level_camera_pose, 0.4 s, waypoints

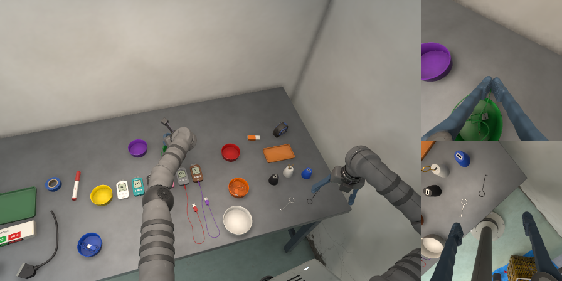R 502 1034 470, 0 100 0, 94 0 -33, 124. L -158 1184 821, -37 74 55, 81 -3 59, 0. Camera 1227, 3 83 56, 100 -4 0
R625759367500600500594500467124 L460796455463574555581497559000

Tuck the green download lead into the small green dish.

L457782448463576554581497559000
